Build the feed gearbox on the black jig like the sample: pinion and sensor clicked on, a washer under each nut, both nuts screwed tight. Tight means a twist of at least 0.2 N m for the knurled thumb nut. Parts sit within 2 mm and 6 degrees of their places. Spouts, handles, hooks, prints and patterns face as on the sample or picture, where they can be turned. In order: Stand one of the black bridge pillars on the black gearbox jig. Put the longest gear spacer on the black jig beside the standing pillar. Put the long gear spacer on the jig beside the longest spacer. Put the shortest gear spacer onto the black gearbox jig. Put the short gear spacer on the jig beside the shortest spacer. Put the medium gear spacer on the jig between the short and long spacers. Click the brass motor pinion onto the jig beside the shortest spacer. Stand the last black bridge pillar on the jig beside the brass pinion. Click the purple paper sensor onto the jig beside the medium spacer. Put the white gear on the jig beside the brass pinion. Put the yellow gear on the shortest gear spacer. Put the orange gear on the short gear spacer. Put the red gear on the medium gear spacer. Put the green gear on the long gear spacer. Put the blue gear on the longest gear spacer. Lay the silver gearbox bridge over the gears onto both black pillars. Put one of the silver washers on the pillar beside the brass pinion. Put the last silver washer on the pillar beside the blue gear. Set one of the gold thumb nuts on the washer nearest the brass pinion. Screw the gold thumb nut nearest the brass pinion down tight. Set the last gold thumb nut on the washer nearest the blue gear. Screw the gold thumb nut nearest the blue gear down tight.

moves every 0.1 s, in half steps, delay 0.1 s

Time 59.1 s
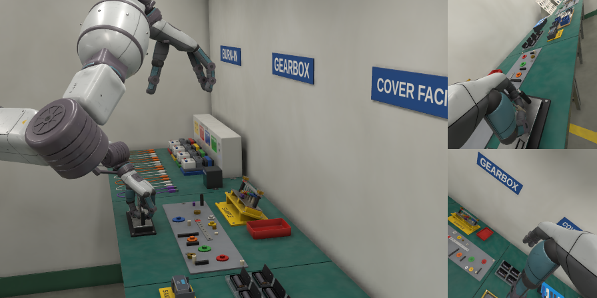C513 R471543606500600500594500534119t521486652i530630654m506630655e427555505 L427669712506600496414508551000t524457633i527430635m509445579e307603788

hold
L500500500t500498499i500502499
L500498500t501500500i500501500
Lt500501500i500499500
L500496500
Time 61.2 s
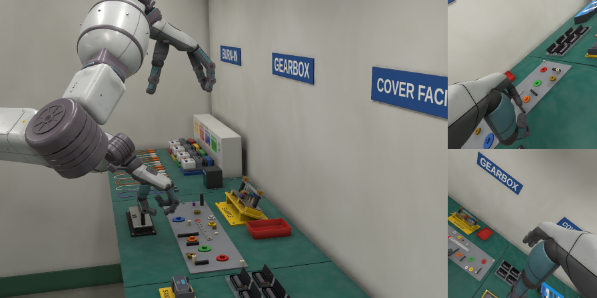C513 R471543606500600500594500534119t521486652i530630654m506630655e427555505 L447656680507600498400507505010t524463634i526420635m509445593e341622768

L545516423502464499500e581544405
L545516423502462499500e581538398
L547516422504462499500e578534391
L546518418504464499500e574530386
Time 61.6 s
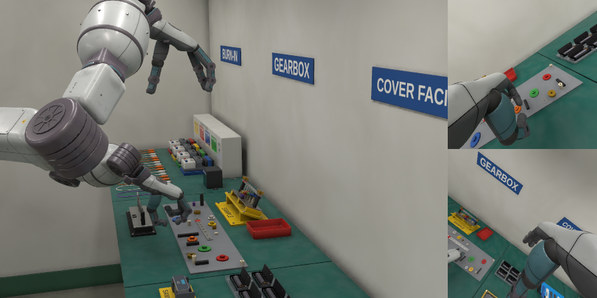C513 R471543606500600500594500534119t521486652i530630654m506630655e427555505 L457659665507600500403507478010t524463634i526420635m509445593e358632748

L549514417502464499500e572522380
L551516414502464499500e567516380
L545512423502470499500e558506390
L538508436502478499500e545500410
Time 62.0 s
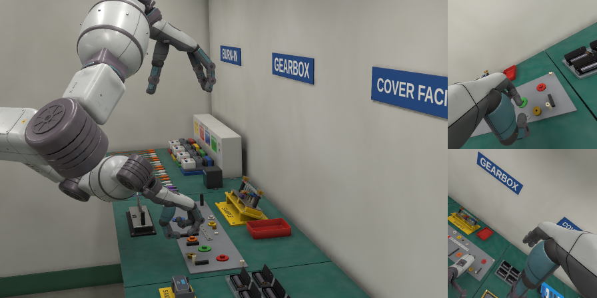C513 R471543606500600500594500534119t521486652i530630654m506630655e427555505 L469663645507600503413507450010t524463634i526420635m509445593e376638717

L526504456502484499500
L515504471502490499500
L508502486
hold
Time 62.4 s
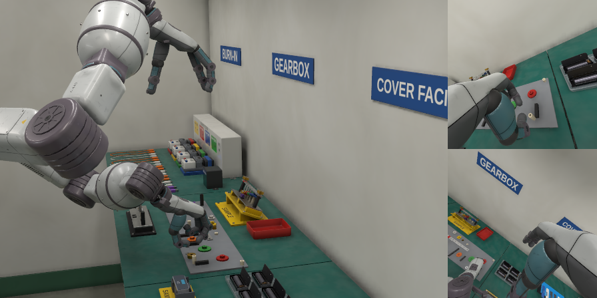C513 R471543606500600500594500534119t521486652i530630654m506630655e427555505 L474663637506600505419508442010t524463634i526420635m509445593e381638708

hold
L500500500
L500502500
L500508500
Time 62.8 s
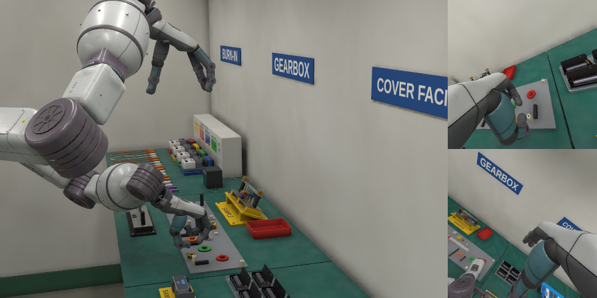C513 R471543606500600500594500534119t521486652i530630654m506630655e427555505 L474664636507600505419508442010t524463634i526420635m509445593e381637707

L500518500
L502532499
L502542499499500498500
L502542499e488512502
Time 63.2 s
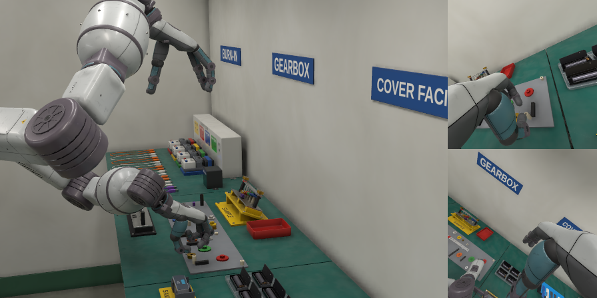C513 R471543606500600500594500534119t521486652i530630654m506630655e427555505 L474669636507600505419508442010t524463634i526420635m509445593e380639707

L501536502e493508503
L501524502e494506500
L500516500e496504500
hold
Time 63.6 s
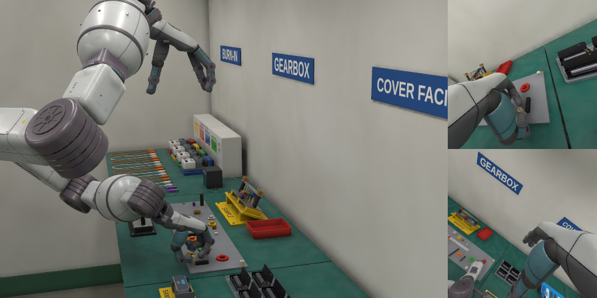C513 R471543606500600500594500534119t521486652i530630654m506630655e427555505 L475675636507600505419509442010t524463634i526420635m509445593e378641707

L500504500498500501500
hold
hold
Lt500499500i500502500
Lt500496500i500505500
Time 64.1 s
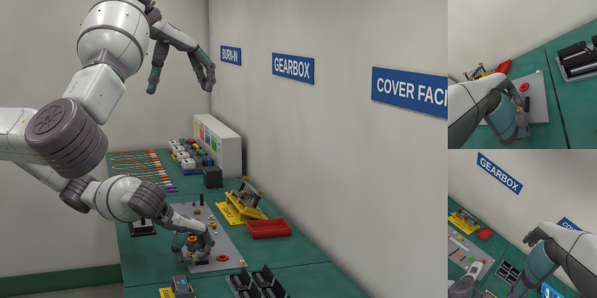C513 R471543606500600500594500534119t521486652i530630654m506630655e427555505 L475676636507600504419508442010t524463634i526421635m509445593e377641707

hold
Lt500496500i501505500
Lt500497500i501505500
Lt500497500i501505500
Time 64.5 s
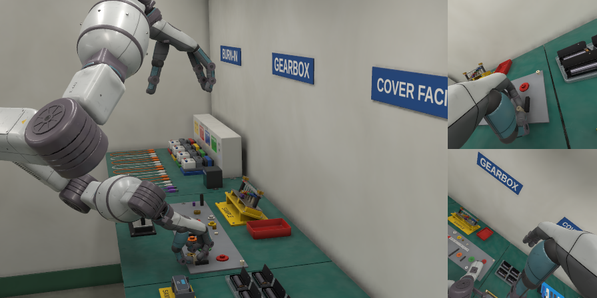C513 R471543606500600500594500534119t521486652i530630654m506630655e427555505 L475676636507600504419508442002t524459634i527426636m509445593e377641707

Lt500500499i500502500
Lt501499499i500501499m500500499
Lt501497498i501503498m500500496
Lt501495497i501504497
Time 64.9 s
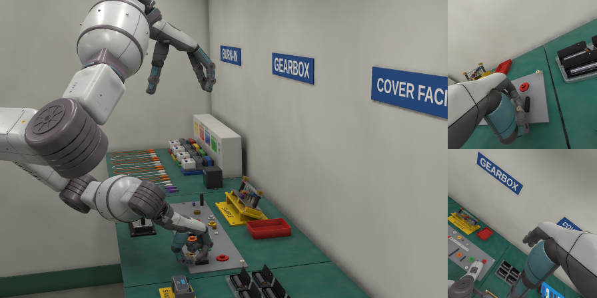C513 R471543606500600500594500534119t521486652i530630654m506630655e427555505 L475676636507600504419508442001t524458633i527429635m509445592e377641707

L500498500m500500496
L500492500t500495498i500505498m500500496
L498482501m500500496
L497470508500504500500m500500496
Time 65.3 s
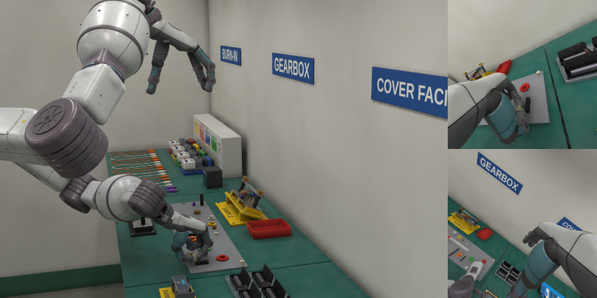C513 R471543606500600500594500534119t521486652i530630654m506630655e427555505 L475675636507600504419508442000t524457632i527430635m509445587e378641707

L490462519500508500500m500500496
L478460538500514500500
L466464556500522500500m500500496e475486585
L458468576500530500500e459482610
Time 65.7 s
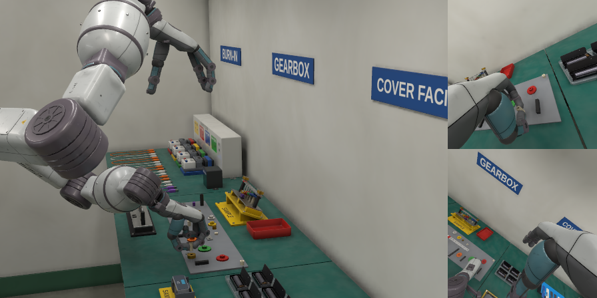C513 R471543606500600500594500534119t521486652i530630654m506630655e427555505 L471667642508600503415508448000t524457632i527430635m509445582e376640713

L454470586500534500500e443478620
L450476588501536502500m500499499e433474622
L449478586499538503500e428468620
L452480583499538503500e422464616
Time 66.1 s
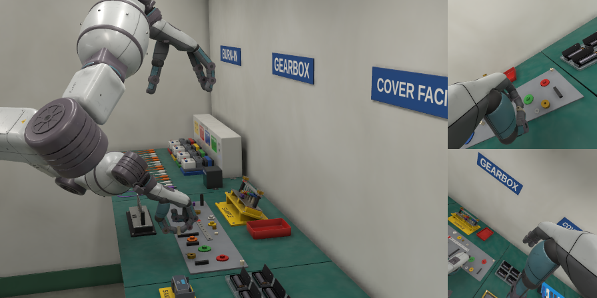C513 R471543606500600500594500534119t521486652i530630654m506630655e427555505 L461661660509600503405509472000t524457632i527430635m509445579e365635738

L454482582498538501500e419458608
L454484582498538501500e415452603
L452488581499540503500e412446596
L454488580498540501500e410438590
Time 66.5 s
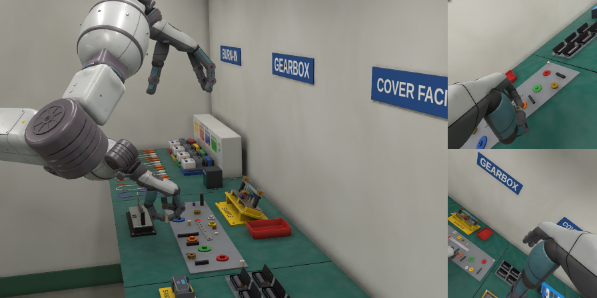C513 R471543606500600500594500534119t521486652i530630654m506630655e427555505 L451657677508600500400508500000t524457632i527430635m509444579e348626761

L454488582498538501500
L451490585499538503500
L452490587498538501500
L449494590498538501500
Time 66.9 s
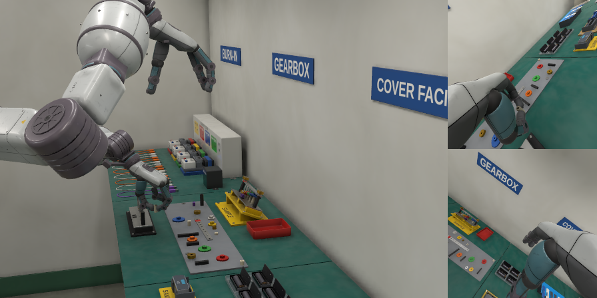C513 R471543606500600500594500534119t521486652i530630654m506630655e427555505 L439654696508600498405508531000t524457632i527430635m509444579e324609782

L447496591499538503500e411420553
L451498585499532503500e423428540
L460502573498526501500e435446527
L471504554498518501500e454468515
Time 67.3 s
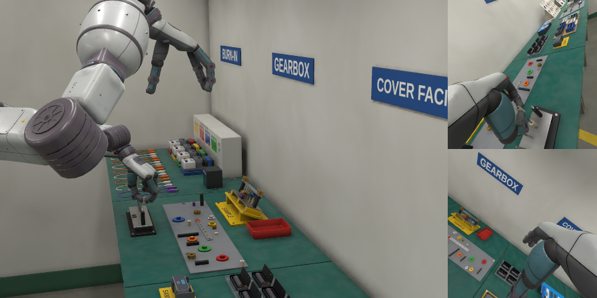C513 R471543606500600500594500534119t521486652i530630654m506630655e427555505 L429654712507600496414508551000t524457632i527430635m509444579e311597789

L483504534499510503500e474480510
L491506516499506503500
hold
L501502502
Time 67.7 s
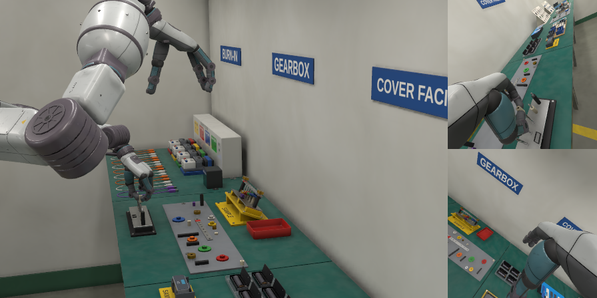C513 R471543606500600500594500534119t521486652i530630654m506630655e427555505 L426655719507600495418508557000t524457632i527430635m509444579e304592792

hold
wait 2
L500502500
L498506501500498500500
L496508501
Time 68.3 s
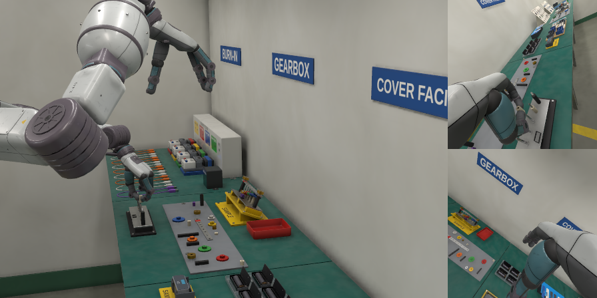C513 R471543606500600500594500534119t521486652i530630654m506630655e427555505 L426655719506600495418508557000t524457632i527430635m509444579e304592792

hold
L500504500
L500506500
L500506500
